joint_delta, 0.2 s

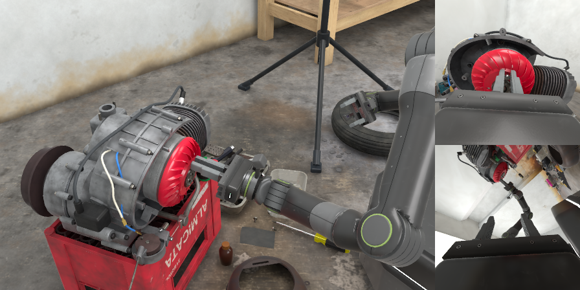R joints 26 3 37 102 -105 -165, 456 -36 315, -21 95 23, -67 3 -74, 58. L joints -25 44 102 -86 -42 131, 414 578 445, 85 49 19, 50 -87 2, 12. Torso joints 229. Camera -333 1043 1117, 67 -47 -58, -60 -80 -4

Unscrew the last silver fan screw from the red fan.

L497503497498499720515
